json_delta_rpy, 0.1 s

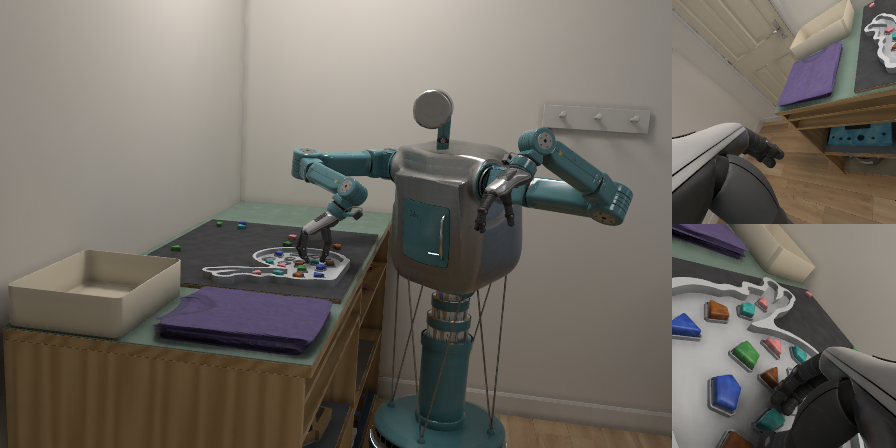R 514 -79 887, 0 0 -100, 88 -47 0, 28, tips 15 25 125, 24 68 126, 6 67 125. L 369 441 1080, 0 0 -100, -100 0 0, 96, tips 15 12 123, 21 -106 124, 4 -106 125. Base. Camera 1696 1480 1406, -61 -76 -21, -78 62 5

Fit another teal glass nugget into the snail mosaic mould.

{"right": {"position": {"x": -2.3, "y": -4.1, "z": 9.6}, "rotation": {"roll": 0.0, "pitch": 0.0, "yaw": -1.0}, "grip": 0.34}}
